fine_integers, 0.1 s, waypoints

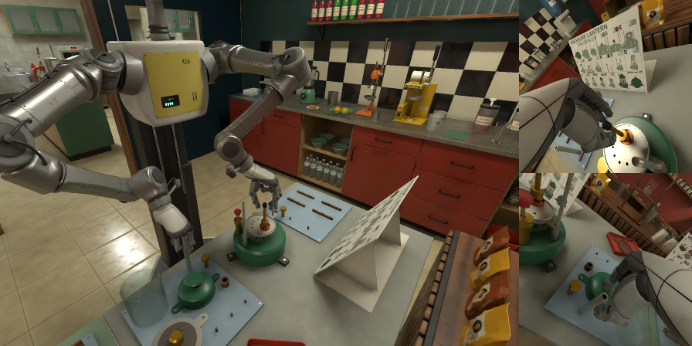R 423 -243 122, 1 0 -100, 100 0 1, 15, tips 15 28 134, 17 73 135, 7 47 80, -11 43 71. L 548 -1 214, 0 -1 -100, -67 -74 1, 26, tips 15 -30 134, 26 -72 135, 7 -72 135, -11 -43 72. Base. Camera 980 -506 700, -59 65 -48, 74 67 0
42324,-24305,12216,22206,22155,105,1543,1489,2841,13447,1668,7302,13529,677,4706,7996,-1063,4341,7121,54766,-67,21413,29258,-11232,79,2589,1509,-2958,13431,2578,-7156,13524,712,-7179,13511,-1097,-4313,7165,0,0,0

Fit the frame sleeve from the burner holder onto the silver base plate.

42269,-24320,12077,22204,22153,92,1513,1481,2914,13389,1656,7312,13558,654,4744,8023,-1063,4341,7131,54601,-55,21351,29278,-11258,37,2584,1533,-2960,13434,2526,-7226,13597,710,-7160,13585,-1101,-4354,7184,5,1,1
